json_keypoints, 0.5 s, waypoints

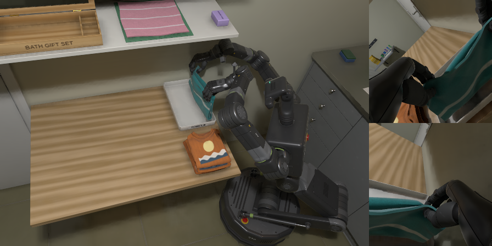R 645 -192 160, 17 22 -96, 92 31 24, 0, tips 20 43 122, 22 61 127, 5 56 125, -13 52 122, -28 53 109. L 517 -49 160, 21 12 -97, -88 -41 -24, 2, tips 13 -41 123, 23 -58 126, 3 -59 126, -13 -53 122, -28 -53 109. Base. Camera 342 1040 1244, 16 -62 -77, -93 -36 9
{"right": {"points": [624.0, -218.2, 275.3, 635.4, -195.5, 157.6, 654.3, -189.2, 162.5], "thumb": [19.6, 43.1, 122.3], "index": [21.6, 61.2, 126.5], "middle": [4.7, 56.1, 125.0], "ring": [-12.7, 51.5, 121.7], "little": [-27.7, 53.0, 109.3]}, "left": {"points": [492.2, -63.2, 276.3, 507.4, -53.8, 157.1, 527.0, -44.5, 162.4], "thumb": [13.0, -41.2, 122.7], "index": [23.4, -58.0, 125.6], "middle": [3.5, -58.9, 126.0], "ring": [-13.4, -53.2, 122.2], "little": [-27.8, -52.9, 109.2]}, "base": [0.0, 0.0, 0.000]}

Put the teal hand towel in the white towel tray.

{"right": {"points": [617.6, -224.0, 256.9, 627.5, -202.8, 138.8, 646.1, -196.7, 143.1], "thumb": [19.3, 67.2, 110.2], "index": [20.0, 40.1, 118.3], "middle": [4.9, 48.7, 121.7], "ring": [-12.7, 51.4, 121.6], "little": [-27.7, 52.9, 109.3]}, "left": {"points": [486.2, -67.7, 257.8, 501.1, -59.0, 138.6, 518.8, -50.7, 143.1], "thumb": [18.3, -67.3, 109.7], "index": [20.3, -40.7, 118.0], "middle": [4.3, -48.4, 120.8], "ring": [-13.0, -51.0, 121.3], "little": [-27.7, -52.9, 109.2]}, "base": [-0.1, 0.1, 0.000]}
